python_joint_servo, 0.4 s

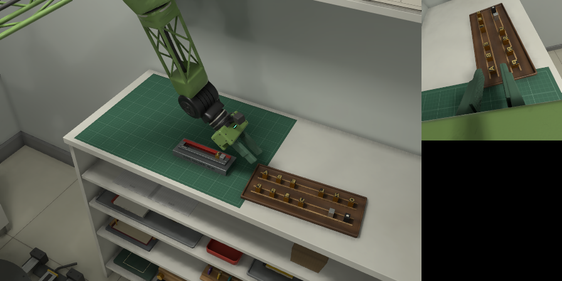R joints -1 61 99 -122 41 -21, 1031 -121 77, 59 -55 -59, -68 -74 0, 31. Torso joints 814. Base. Camera 664 -960 924, 20 73 -65, 97 -25 1
arm.servo_j([-0.013, 1.067, 1.724, -2.128, 0.712, -0.375])
arm.gripper.move(0.031)
torso.move(0.814)
base.move(0.000, 0.000, 0.000)

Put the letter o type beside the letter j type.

arm.servo_j([0.059, 1.126, 1.520, -2.096, 0.612, -0.530])
